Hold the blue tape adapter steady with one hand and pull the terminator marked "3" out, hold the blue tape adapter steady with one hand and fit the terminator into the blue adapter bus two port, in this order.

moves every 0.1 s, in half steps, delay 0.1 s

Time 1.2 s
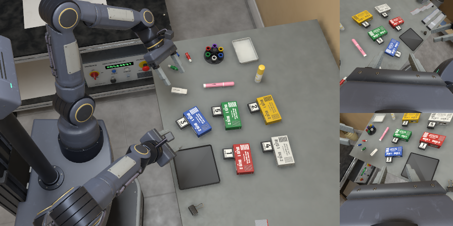C563 R494827391547570554561518423054e443733308 L500822439547568443434484427072e417733445

R500552586484510499500 L550566453521524498500
R504556581484510499500e533532615 L546568454519524500500
R508564576484510499500 L542570454519524500500
R512570569484508497500 L536574459519524500500
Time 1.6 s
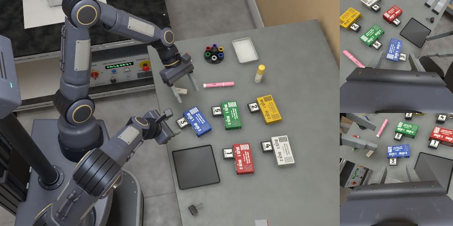C563 R495838407550575543556509418054e449737326 L509835430538574445423493437072e428737451

R514566548486508498500 L528568465517520499500
R516554530490506499500 L519554474515516498500
R512534514494504498500 L507534485
R505518506 L501516492504504499500
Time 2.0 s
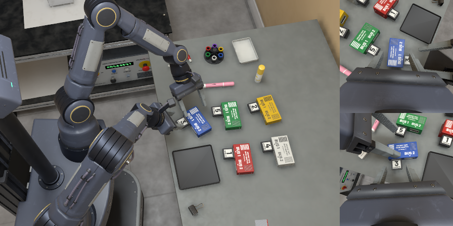C563 R498851417553578532552500414054e455747344 L515848424531580449415500448072e442744454

R500504500 L499504497
L499498497
R501498498
hold
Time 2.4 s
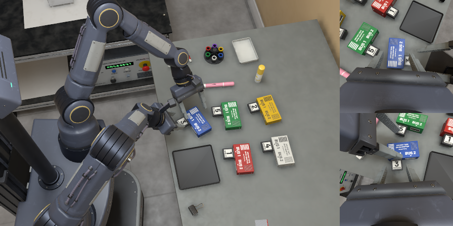C563 R499853417553578532551500414054e455749347 L515850423531581450414500449072e444745454

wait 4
R497496497 L497496497
hold
hold
hold
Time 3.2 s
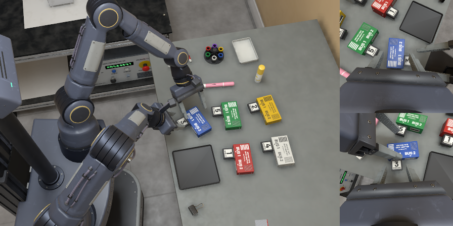C563 R499852417553578532551500414054e455749347 L515849423531581450414500449072e443745454

R504516501 L504514489
R510532503499500502500 L509530478499498502500
R511540504 L510538474
R510536503 L509534480500500500500
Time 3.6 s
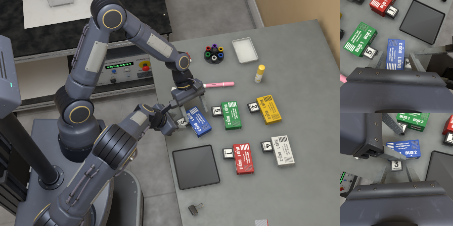C563 R500857418553579531551500414054e457751348 L516854421530581450415499448072e446746455

R504528501 L504526487
R500520500 L502520492
hold
R498502499
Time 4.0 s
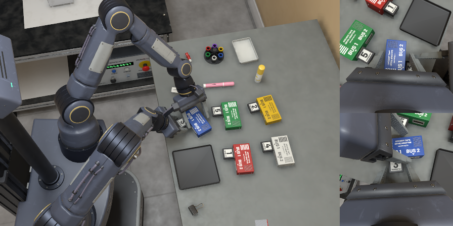C563 R501863418553579532551500414054e459755352 L517859418530581449414500448072e451750456

L498498499
R499498497500500500460 L498498499500500500460
R499498497500500500460 L498498499500500500460
R498498499500500500460 L498498499500500500460
hold
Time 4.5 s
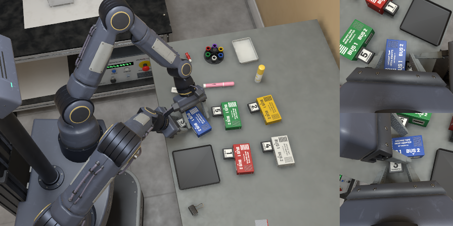C563 R501863418553579532551500414053e459755352 L517859418530581449414499448072e451751456

R498498499501500498460 L499498497500500500460
R499498497501500498490 L497500497500500500460
R499498497500500500490 L497500497500500500490
R501498498500500500490 L499500497500500500490
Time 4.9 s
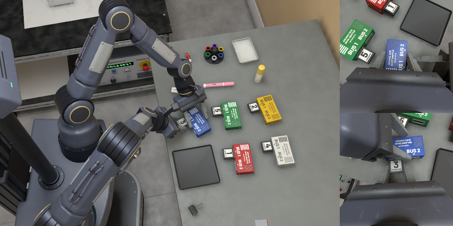C563 R501863418553579532551500414039e459755352 L517859418530581449415500448059e451751456

R499498497 L499502497500500500490
L499508497
R495498496500500500500 L500510500503500499500
R492498493 L504512501
R488498492 L506512502503500497500
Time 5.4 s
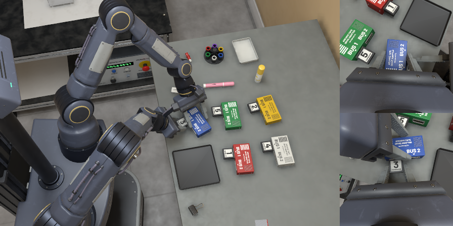C563 R501863418553579532551500414039e459755352 L517859418530581449415499448059e451751456

R483498488499500502500
R475498486 L505512504
R469498484500500500500 L503512503
R483498474 L502512501503500499500
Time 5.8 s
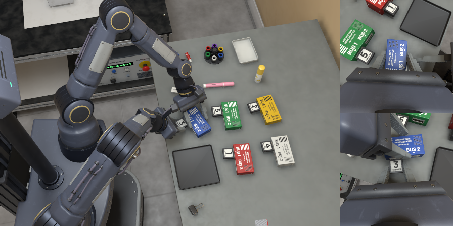C563 R500863417553579532552500414039e458755352 L517859418531580449415499448059e451751457

R511498459 L496512499502500501500
R531500449
R538500453
R534498471
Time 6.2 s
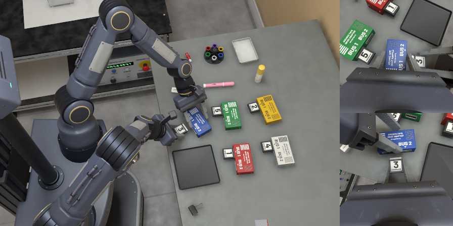C563 R500863410553579532551500414039e460753347 L518859418531580449414500448059e451751457

R523498488
R511498499
R503498503
hold
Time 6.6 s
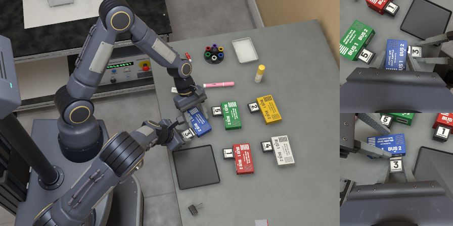C563 R506863406553579532552500414039e462753344 L518859418531580449414500448059e451751457

hold
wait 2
R501498498
hold
R504498499
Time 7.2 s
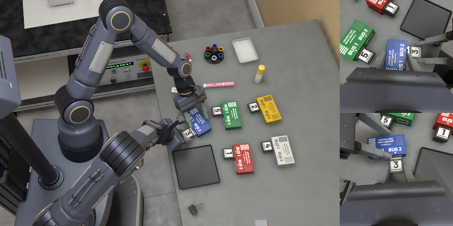C563 R506863407553579532552500414039e462753344 L518859418531580449414500448059e451751457

R508500502 L495514496501500503500
R511500506e497504510 L489514494501502504500
R512500508501500498500 L486514491501506504500
R516500509 L483514488500508506500
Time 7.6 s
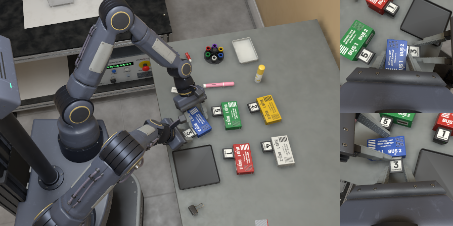C563 R507863407553579532552500414039e461753345 L518859418531580449414500448059e452751457

R520500510 L480514485
R518500510503500497500 L478514485498510508500
L478514485498508508500
R510500503501500498500 L485514489498506506500
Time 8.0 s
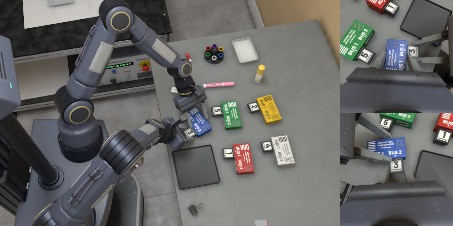C563 R508863408553579532552500414039e461753346 L518859418531580449414500448060e452751456

R502498501 L491514495501502503500
R499498497500500500500 L496512499502500501500
R495498496 L499512502502496501500
R493498496 L501512503503496499500
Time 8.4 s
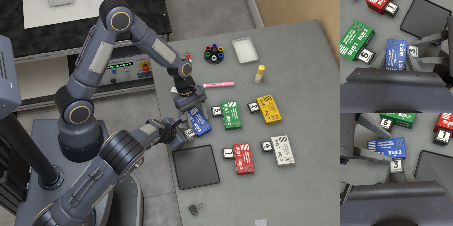C563 R508863408552579532552500414039e461753346 L518859418531580449414500448060e451751456

Le503510509
hold
hold
R497498497 L500506500502498501500
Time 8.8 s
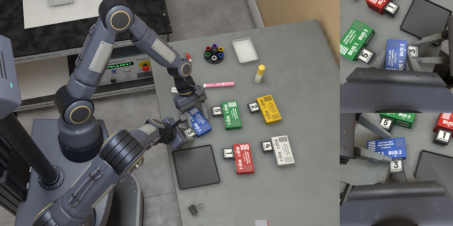C563 R508863408553579532552500414039e461753346 L518859418531580449414500448059e451752457

R499500497500500500515 L498500499500500500511
L499498497
hold
hold
R498498499
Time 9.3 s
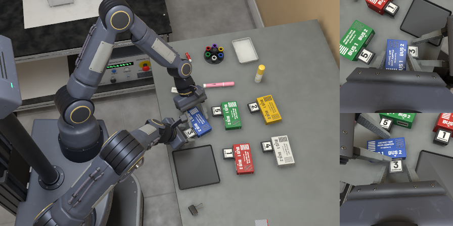C563 R508863408553579532552500414054e461753345 L518859418531580449414500448059e451751457

hold
hold
hold
R499496497 L498496499
R495480496 L497480503
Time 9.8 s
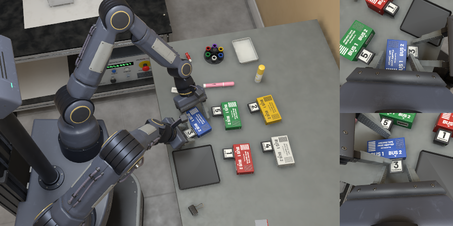C563 R508863408553579532552500414054e461753345 L518859418531580449414500448070e451751457

R490462493 L494462506
R491450489501500498500 L491450510
R497448484503502497540 L489450515501498498540
R504440474504502493540 L483446526
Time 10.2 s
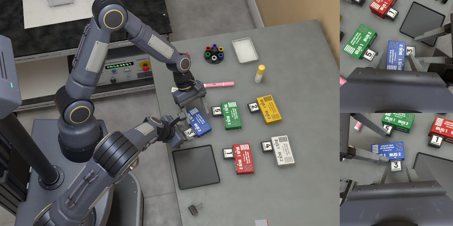C563 R507853406554578532551500414054e457747341 L516850421531580449415500448070e445746454

R510432461505502491540 L475440538503498497500
R516430450507502492540 L470438547503498497500
R519434447507502492540 L468444549501498496500
R518448455504502493540 L474458542501498496500
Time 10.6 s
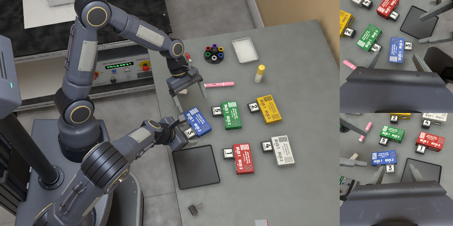C563 R509841398558574535550501414076e453741332 L512840429534580451415503447103e436740452

R515462467504500495526 L479470533
R505482483 L489484515
hold
hold
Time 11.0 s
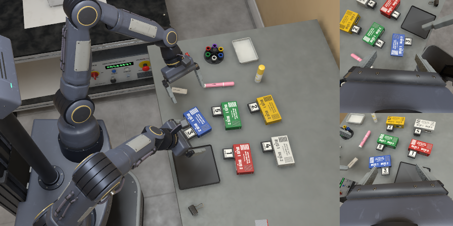C563 R512835392560571536550501414109e449737324 L508834435535580451416504446110e429737450

hold
hold
hold
hold
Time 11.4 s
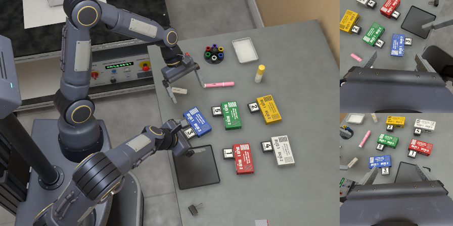C563 R512835392560571536550501414109e449737324 L508834434535580451416504446110e429737450

hold
hold
hold
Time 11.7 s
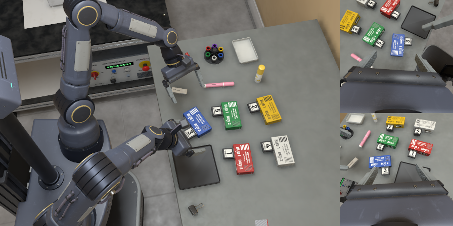C563 R512835393560571536550501414109e449737324 L508834434535580451416504446110e429737450

L498498499
done
